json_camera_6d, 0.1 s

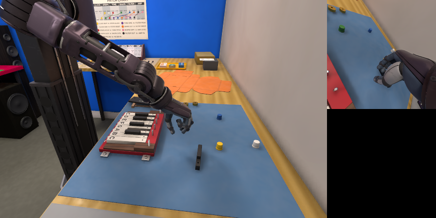R 43 62 528, 3 89 46, 96 -15 22, 18, tips 12 24 105, 19 54 105, 5 55 106, -9 34 55, -18 33 49. Base. Camera 374, -2 -89 -46
{"arm": {"position": [0.043, 0.062, 0.528], "rotation": [-0.266, -0.439, 0.858, 0.963, -0.149, 0.223], "gripper": 0.018, "thumb": [0.012, 0.024, 0.105], "index": [0.019, 0.054, 0.105], "middle": [0.005, 0.055, 0.106], "ring": [-0.009, 0.034, 0.055], "little": [-0.018, 0.033, 0.049]}, "base": [0.000, 0.000, 0.000]}

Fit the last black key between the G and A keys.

{"arm": {"position": [0.075, 0.075, 0.509], "rotation": [0.009, -0.457, 0.889, 1.000, -0.015, -0.018], "gripper": 0.018, "thumb": [0.012, 0.024, 0.105], "index": [0.020, 0.055, 0.105], "middle": [0.005, 0.055, 0.106], "ring": [-0.009, 0.034, 0.055], "little": [-0.018, 0.033, 0.049]}, "base": [0.000, 0.000, 0.000]}
